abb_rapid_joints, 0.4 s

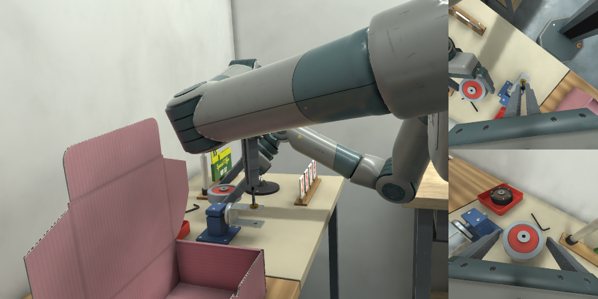R joints 11 25 10 104 -131 77 -30, 656 -366 62, 64 36 -68, 50 -87 0, 128. L joints 75 -14 -81 76 -108 98 131, 515 -231 159, 0 0 -100, -69 73 0, 12. Torso joints 869. Base. Camera 170 715 494, 39 -89 -24, -92 -38 -8
T_ROB_R: MoveAbsJ [11.3,25.1,9.6,103.5,-130.9,76.5,-29.8], vmax, fine, tool0;
T_ROB_R: g_MoveTo 127.7;
T_ROB_L: MoveAbsJ [74.9,-14.0,-81.2,75.9,-107.5,98.2,130.8], vmax, fine, tool0;
T_ROB_L: g_MoveTo 12.0;
Set_torso [868.8];
Set_base [0.0,0.0,0.0];

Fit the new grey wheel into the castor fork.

T_ROB_R: MoveAbsJ [11.3,25.2,9.6,103.4,-130.6,76.6,-29.8], vmax, fine, tool0;
T_ROB_R: g_MoveTo 88.5;
T_ROB_L: MoveAbsJ [74.9,-14.0,-81.2,75.8,-107.5,98.2,130.8], vmax, fine, tool0;
T_ROB_L: g_MoveTo 0.0;
Set_base [-0.1,-0.1,0.0];
